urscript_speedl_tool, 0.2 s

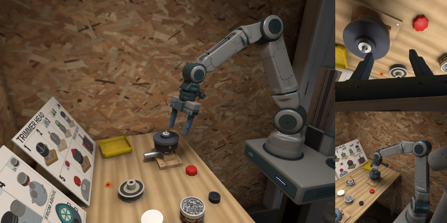R 46 332 717, -24 97 -10, 70 10 -71, 66. Base. Camera 1341, 0 34 94, 100 0 0

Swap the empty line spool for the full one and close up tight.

speedl(in_tool([-0.014, 0.133, 0.021, -0.37, 0.30, -1.82]), a=5)
rq_move(101)
set_base([0.000, 0.000, 0.00])
